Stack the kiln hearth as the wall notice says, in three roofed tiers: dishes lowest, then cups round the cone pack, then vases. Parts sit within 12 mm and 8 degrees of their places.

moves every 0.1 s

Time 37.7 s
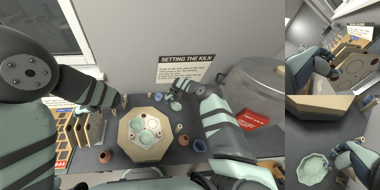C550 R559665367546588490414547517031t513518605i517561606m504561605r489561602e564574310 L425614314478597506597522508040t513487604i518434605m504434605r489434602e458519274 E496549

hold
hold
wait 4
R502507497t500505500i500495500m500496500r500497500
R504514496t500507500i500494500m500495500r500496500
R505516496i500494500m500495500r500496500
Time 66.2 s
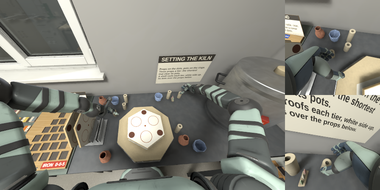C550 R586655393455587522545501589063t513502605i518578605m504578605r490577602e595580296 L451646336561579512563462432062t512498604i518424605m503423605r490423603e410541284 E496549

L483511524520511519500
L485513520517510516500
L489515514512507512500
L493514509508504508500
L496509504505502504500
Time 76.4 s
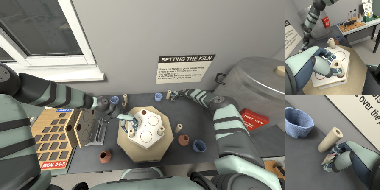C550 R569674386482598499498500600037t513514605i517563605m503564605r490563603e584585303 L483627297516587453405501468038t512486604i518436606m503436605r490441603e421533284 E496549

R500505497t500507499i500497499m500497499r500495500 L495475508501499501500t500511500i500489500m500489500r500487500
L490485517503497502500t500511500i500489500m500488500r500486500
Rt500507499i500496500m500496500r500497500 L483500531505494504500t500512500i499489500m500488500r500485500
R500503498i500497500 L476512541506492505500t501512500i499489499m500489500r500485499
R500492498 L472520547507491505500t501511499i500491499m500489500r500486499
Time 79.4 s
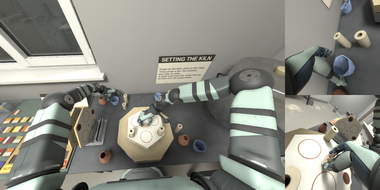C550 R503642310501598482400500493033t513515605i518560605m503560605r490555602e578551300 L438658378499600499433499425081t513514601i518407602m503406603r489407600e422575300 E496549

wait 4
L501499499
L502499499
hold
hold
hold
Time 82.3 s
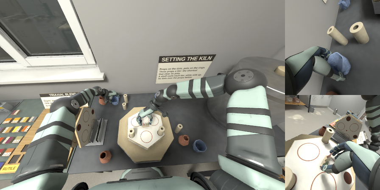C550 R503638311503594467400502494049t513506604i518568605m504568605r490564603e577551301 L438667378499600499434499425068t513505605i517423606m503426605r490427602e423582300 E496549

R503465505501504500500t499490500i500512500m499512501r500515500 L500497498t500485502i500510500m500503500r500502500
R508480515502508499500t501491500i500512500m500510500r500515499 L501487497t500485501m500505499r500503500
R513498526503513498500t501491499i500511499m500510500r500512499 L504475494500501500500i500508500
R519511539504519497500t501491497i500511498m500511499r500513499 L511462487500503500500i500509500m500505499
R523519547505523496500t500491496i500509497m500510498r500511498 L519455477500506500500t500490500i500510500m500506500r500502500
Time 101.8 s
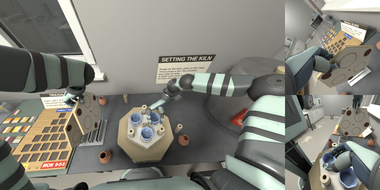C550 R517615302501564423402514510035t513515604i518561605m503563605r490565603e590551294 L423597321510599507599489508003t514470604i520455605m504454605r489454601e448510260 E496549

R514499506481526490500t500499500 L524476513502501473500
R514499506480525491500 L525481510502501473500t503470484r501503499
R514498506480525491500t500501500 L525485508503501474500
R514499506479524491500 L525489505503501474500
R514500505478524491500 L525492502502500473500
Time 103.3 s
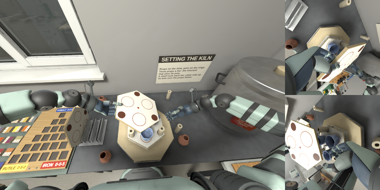C550 R536616312410485460474593524036t513515604i518563606m503564605r490565603e619574266 L473603315599504513504400499004t514470604i520454605m504453605r490454601e386542257 E496549

R512512501476521496500 L524525484501500485500
R510512501479519497500 L519521488501500488500
R507509501483515497500 L514516491501500491500
R505506500488510498500 L510510494501500494500
R502503499493506499500 L506505496501501495500
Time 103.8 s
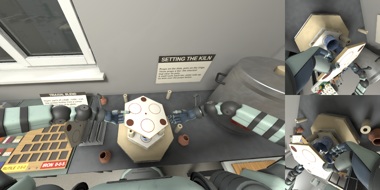C550 R540621314402482492482598499036t513515604i518563606m503564605r490565603e622577258 L481612311599489513489401498004t514470604i520454605m504453605r490454601e385552265 E496549

hold
L500499498
R500499499
L500498498500500497500
hold
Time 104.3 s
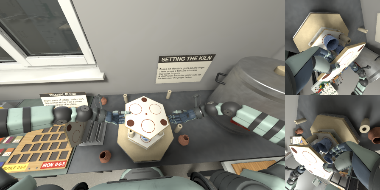C550 R540621314402482493482598498036t513515604i518563606m503564605r490565603e622577257 L482612311598487513487401498004t514470604i520454605m504453605r490454601e385553266 E496549

hold
hold
hold
R499499498
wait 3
R493499501500499500500t500503500i500496500m500497500r500496500
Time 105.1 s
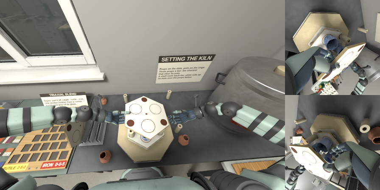C550 R540621314402482493482598498036t513515604i518563606m503564605r490565603e622577257 L482612311598487513487401498004t514470604i520454605m504453605r490454601e385553266 E496549

R487498503500498499500t500505500i500494500m500495500r500494500
R483497504500498499500i500494500r500494500
R482497502500498499500t500504500i500494500m500495500r500494500
R484497499t499504500i500494500m500495500r500494500
R487497498500499500500i500494500m500495500r500494500 Li497518491
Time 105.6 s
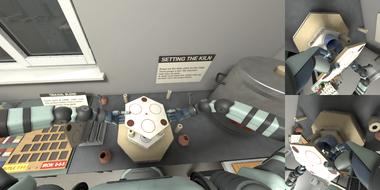C550 R532620315402483490483599497023t513521604i518555606m503557605r490556603e620576264 L482612311598487513487401498004t514470604i520454605m504453605r490454601e385553266 E496549

R492497498t500504500i500494500m500495500r500494499
R496498498t500504500i500494500m500495500r500494499
Rt500504500i500494500m500495500r500494500 Li499516492
Rt500504500i500493500m500495500
Rt500505500i500494499m500495500r500495500
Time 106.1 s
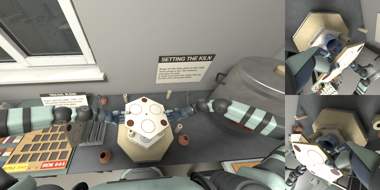C550 R530620315402483489483599497009t513526604i518546606m504549605r490547602e619576265 L482612311598487513487401498004t514470604i519454604m504453605r490455601e385553266 E496549

Rt500505500i500496499m500495500r500495500 Lt503470484i497517492
Rt500500499i500498499m500495500
Rt500505499i499496499m500500499r500499499
Rt501511497i499493498m500499499r500498499
Rt502517495i499490496m500499498r500498499
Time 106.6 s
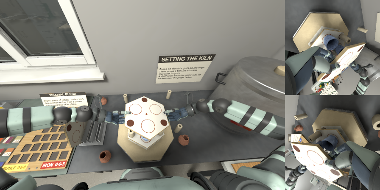C550 R530620315402483489483599497006t513527605i518545606m503546605r489545602e620576265 L482612311598487513487401498004t514470604i520454605m504453605r490454601e385553266 E496549

Rt502517494i499489495m500497498 L499500499500500500500t502476490i497515494m500505498r500503499
Rt501517494i499488495m500496498r501497499 L499501499t500492497i499505498m500502499r500501500
R499500498500501499500 L499502499500501501500t500501500i500499500m500499500r500499500
R499501497500501497500r501496498 L498504498500503503500
R499501497501501496500 L498506498500504505500i500499500m500499500r500499500
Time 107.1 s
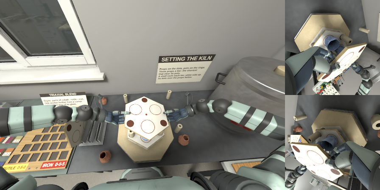C550 R529621315402485490485599497004t513528605i520544606m503545605r490545603e620575265 L481614311599491510491400499008t514472604i520452605m504452605r490453602e386552266 E496549

R499502497501501495500 L498509498500505507500t500501500i500499500m500499500r500499500
R499503497501501495500 L497510499499506508500t500503500i500498500m500497500r500497500
R499504497501501495500 L496510499499507509500t500506500i500494500m500493500r500494499
R499504497501501495500 L496510499500507510500t499505500i499493500m499493500r500493499
R500505497501502495500 L496509499500506509500t499503500i499495499m499495499r500494499
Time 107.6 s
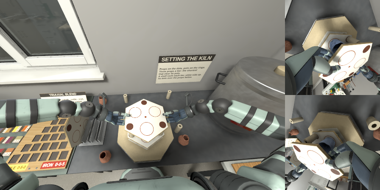C550 R529623314400494492494600499004t513528605i520544606m503545605r490545602e620575265 L480620310600506499506400499020t513476604i520444606m504444605r490444602e391547271 E496549

R500505497500501495500 L495508499500505508500i498498499m499498499r500497499
R500504498500501497500 L496507499500504507500i497500499m499500499
R500504499500501498500 L497505499500503506500i497502499r500501500
R501503499 L498503499i497503500m499503500r500503500
R501502499 L498502499500501502500i499504500m500504500
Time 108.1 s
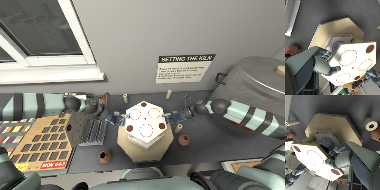C550 R529626314400500494500600499004t513528605i520544606m503545605r490545602e619574266 L478624310598517493517401499025t513478604i516440605m503440605r490440602e396544274 E496549

Li499505500m500504500r500504500
Rt501517494i496487494m501497499 L499499499500500500500i500505500m501504499r500504500
Lm501504499r500504500
Li501504499m501504499
Ri500487495m500497499 Li501504499r500503499
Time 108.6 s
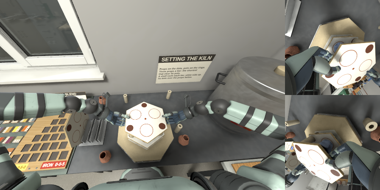C550 R529627314400500494500600499004t513528604i516545606m504545605r490544602e619574266 L478624310598518492518402499022t513478604i516443606m503444605r490444602e396544274 E496549

Lm500503499
R500499498t501508498i500493498m500498499r500499499 L499501498i500504499
R499501499t499500500i498499500m500500499r500499500 L499504497i500504499
R499503499500499500500t500499500i498500500m500501500r500501500 L499507497500499500500r500501500
R500504499t500499500i499501500 L499508498i501503499
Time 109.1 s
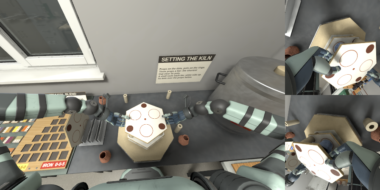C550 R529628314400500493500600499007t513527605i517546607m504547605r489545603e619575266 L478626310598518493518402499020t513478604i517445605m503445605r490445602e396545275 E496549

R500503499i499502500m500501500 L499508498
R500502499t500499500i499503500r500500499 L499507499
R500501498t500495500i499506499m501505499r500505499 L499504499i500502500r500501500
Rt500494500i500513498m500509499r500508499 Li500500501m500499500r500499500
R503500499t500496500i501512495m500509499r500508499 L497500498i500498501
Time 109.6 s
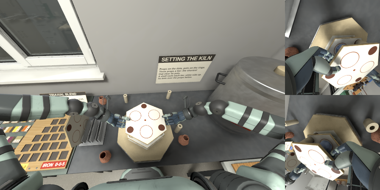C550 R529629314400499493500600499016t513523605i516552606m504552605r489552602e619575267 L478629310598518493518402499019t513477604i518447605m503446605r490445602e396546277 E496549

R506500500t500499500i502508497m499505500r501507500 L493500498m500498501
R510499500t500501500i501500501m499501501r500503500 L488499499r500499500
R515497501i501497502m500499501r500500501 L484497499i500499500
R517495502r500499500 L483495499
R514493501m500499500r500499500 L485494498
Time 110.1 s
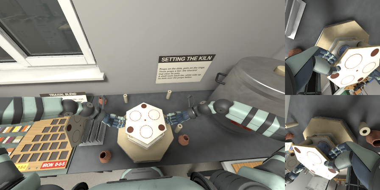C550 R536628315400499493500600499021t513523605i517557605m504556605r489557602e620575264 L472629310598518493518402499021t513477604i518445605m503444605r489444602e393546273 E496549

R509494500i500499500 L490494499
L495497499
hold
hold
R500499499
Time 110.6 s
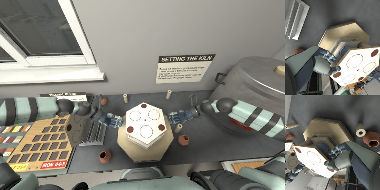C550 R538627315400500493500600499021t513523605i518556605m503556605r489556602e621575262 L469627310598518493518402499021t513477604i518444605m503444605r489444602e392545270 E496549

hold
hold
hold
L499500499
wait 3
R500489502502499498500t500497500i500503500m500503500r500503500 L499489502502500501500t500503500i500497500m500497500r500497500
R502481508503497495500t500493500i500507500m500507500r500507500 L499482508504501503500t500507500i500493500m500493500r500493500
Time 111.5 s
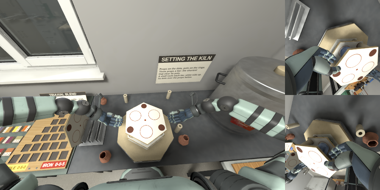C550 R538624316400502492502600501023t513521605i518557605m503557605r489558602e621574262 L469625311598519493519402497024t513479604i518443605m503443605r489442602e392544270 E496549

R505486518507494490500t500490500i500510500m500510500r500510500 L498487519510502507500t500510500i500490500m500490500r500490500
R507497531511491485500t500489500i500511500m500511500r500511500e483483533 L497498531516503510500t500511500i500489500m500489500r500489500
R509506543514488479500t500488500i500511500m500511500r500511500e473478544 L496507544522503514500t500511500i500489500m500489500r500489500
R510511550516485475500t500488500i500511500m500511500r500511500e464474549 L495513553526504518500t500512500i500489500m500489500r500489500
R511511552518484473500 L494515555528504519500t500508500
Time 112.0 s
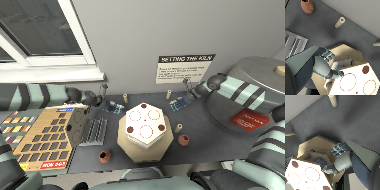C550 R544627336411539476532591527057t512505605i518574605m503574605r489575602e610564280 L466628332590544498540417462057t512495605i518426606m503426606r489425602e402539276 E496549

R511511551519484473500 L494515554528505519500
R511511550519484473500 L495516553528505519500
R511512549518484473500 L495516553529504519500
R510513550519485473500 L495516554529504519500
R510514550519485473500 L495517553528504518500
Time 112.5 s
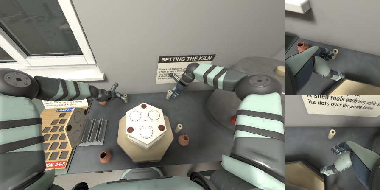C550 R551635364450583476555553565062t512502605i518577605m503577605r489577602e586555298 L464637363571568520555465425062t512498605i518424606m503424606r489423602e418544290 E496549

R510515549518485473500 L496519547525504516500
R510516549518484474500 L496521539522503514500
R508517544517485476500 L497519527516502510500
R507518537516488479500 L497516516510501506500
R506518526512491485500 L499508506505500503500
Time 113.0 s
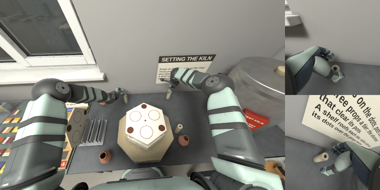C550 R557645388494600495547507588062t513502605i518577605m503577605r489577602e565561307 L462647379559572538555499416062t512498605i518424606m503424606r489423602e428558299 E496549

R505517515507494491500
R503510506504498496500
R501503500 L500499499
hold
R500500498500500500500
hold
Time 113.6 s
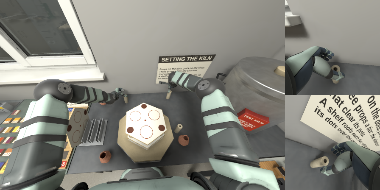C550 R558649391500600500544500590062t513502605i518577605m503577605r489577602e561566309 L462647380558572539555500417062t512498605i518424606m503424606r489423602e429559300 E496549

L500501499t500498500i500501500m500502500r500502500
L500511499t500495500i500504500m500505500r500505500
L500521499t500491500i500508500m500508500r500509500
L500522499t500489500i500510500m500510500r500510500
L500518499t500489500i500511500m500511500r500511500
